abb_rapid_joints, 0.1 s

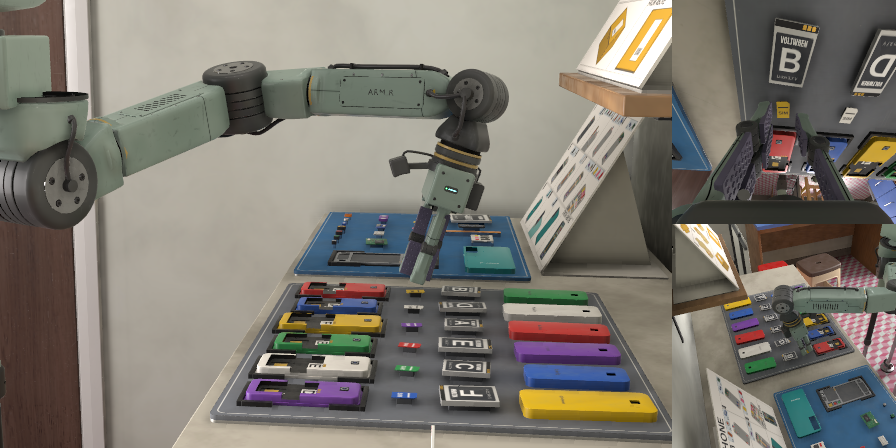R joints -55 104 91 85 -112 -106 -30, 712 116 50, -30 1 -96, -3 -100 0, 25. Torso joints 588. Base. Camera 551 -1239 369, 3 98 -19, 100 -3 1
MoveAbsJ [-54.7,103.9,90.7,84.9,-112.3,-105.7,-29.8], vmax, fine, tool0;
g_MoveTo 25.2;
Set_torso [587.9];
Set_base [0.0,0.0,0.0];

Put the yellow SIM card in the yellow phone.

MoveAbsJ [-54.8,103.1,91.1,84.9,-111.7,-105.0,-30.6], vmax, fine, tool0;
g_MoveTo 21.2;
Set_base [0.1,-0.2,0.0];
